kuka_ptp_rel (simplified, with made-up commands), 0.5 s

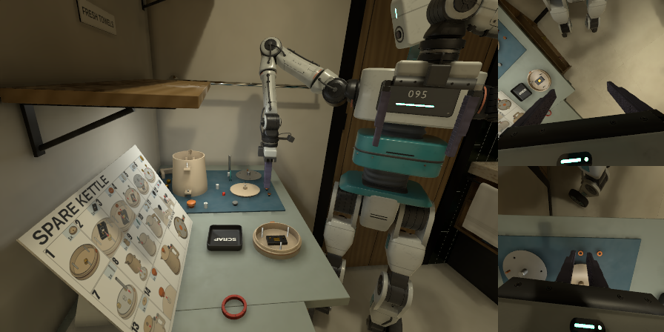R joints 13 121 -70 137 71 -32 100, 160 -448 841, 0 0 -100, 92 40 0, 27. L joints 110 3 -84 74 -72 102 -106, 439 -37 1137, 0 0 -100, 0 100 0, 128. Torso joints 393. Base. Camera 1043 -163 1261, -86 -36 -35, -40 91 5

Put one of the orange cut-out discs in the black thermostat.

R: PTP_REL {A1 0.51, A2 -2.60, A3 -2.19, A4 -0.54, A5 -5.88, A6 0.01, A7 4.71}
